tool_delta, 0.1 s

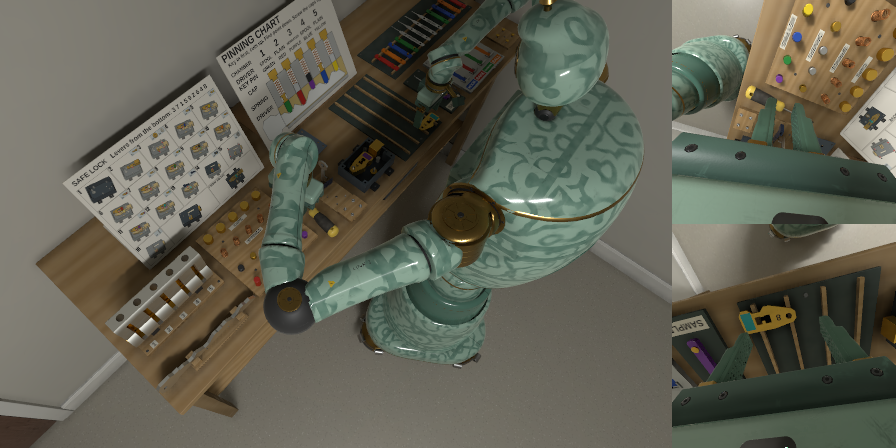R 311 1024 882, -1 100 -1, -65 -1 -76, 83. L -54 903 493, -1 100 0, -87 0 50, 20. Base. Camera 1950, 4 89 45, 100 -4 0

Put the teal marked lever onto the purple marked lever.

R504481513500500500500 L500500500500500500500
